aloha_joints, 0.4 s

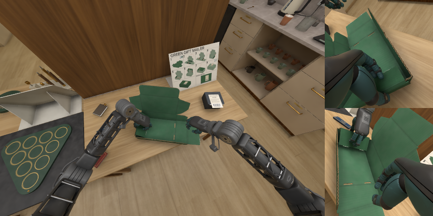R joints 10 52 -25 130 51 -64 3, 429 -168 913, 5 5 -100, 71 70 7, 15, tips 15 34 123, 21 62 124, 4 66 125, -12 66 121. L joints 27 24 -33 101 51 -98 -52, 467 133 844, 2 31 -95, 4 95 31, 40, tips 18 -17 125, 24 -64 123, 6 -80 125, -10 -41 62. Torso joints 357. Base. Head 0 60. Camera 227 -1 1505, 50 0 -87, 0 -100 0
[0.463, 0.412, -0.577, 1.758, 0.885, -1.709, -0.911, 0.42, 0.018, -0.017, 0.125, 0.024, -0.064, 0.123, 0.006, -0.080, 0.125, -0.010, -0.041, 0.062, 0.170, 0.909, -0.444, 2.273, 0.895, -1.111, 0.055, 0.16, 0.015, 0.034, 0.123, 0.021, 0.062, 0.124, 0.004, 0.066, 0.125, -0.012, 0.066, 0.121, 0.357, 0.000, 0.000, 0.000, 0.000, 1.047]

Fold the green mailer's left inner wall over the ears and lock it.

[0.446, 0.428, -0.592, 1.748, 0.852, -1.691, -0.925, 0.26, 0.016, -0.030, 0.123, 0.023, -0.064, 0.125, 0.006, -0.080, 0.125, -0.010, -0.040, 0.062, 0.202, 0.619, -0.646, 2.384, 0.351, -1.404, 0.479, 0.23, 0.015, 0.028, 0.125, 0.021, 0.065, 0.126, 0.004, 0.065, 0.126, -0.012, 0.066, 0.121, 0.356, 0.000, 0.000, 0.000, -0.002, 1.047]
